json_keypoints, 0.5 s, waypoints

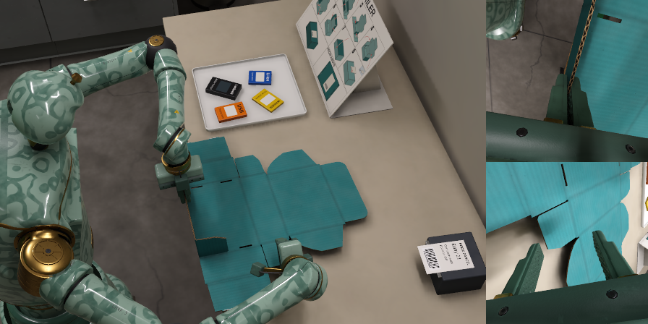R 613 -223 99, -3 70 -71, -2 71 70, 60. L 414 10 73, 5 -9 -100, 100 5 4, 3. Base. Camera 387 -1004 1483, 11 61 -79, 98 -20 -2
{"right": {"points": [616.3, -307.1, 184.0, 613.2, -251.1, 70.7, 612.0, -194.2, 127.1]}, "left": {"points": [408.3, 19.9, 192.2, 425.3, 10.1, 73.3, 402.7, 9.1, 72.3]}, "base": [0.0, 0.0, 0.000]}

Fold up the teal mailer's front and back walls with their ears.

{"right": {"points": [635.9, -279.1, 130.2, 634.6, -221.7, 17.5, 633.2, -165.5, 74.5]}, "left": {"points": [409.3, 20.4, 191.4, 424.3, 9.6, 72.4, 404.3, 8.6, 71.7]}}
